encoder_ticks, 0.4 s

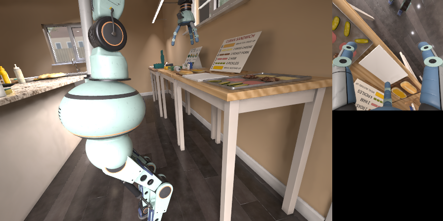R joints -9 7 104 -1 62 -81, 421 64 1114, 0 0 -100, 0 100 0, 142, tips 0 -82 147, 71 41 147, -71 41 147. Torso joints 289. Base. Camera -162 -673 1028, 45 83 -32, 86 -50 -9
1946,2126,3229,2034,2758,1132,142,0,-82,147,71,41,147,-71,41,147,289,0,0,2048

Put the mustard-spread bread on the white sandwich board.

1946,2129,3227,2034,2758,1132,142,0,-82,147,71,41,147,-71,41,147,289,73,22,1991
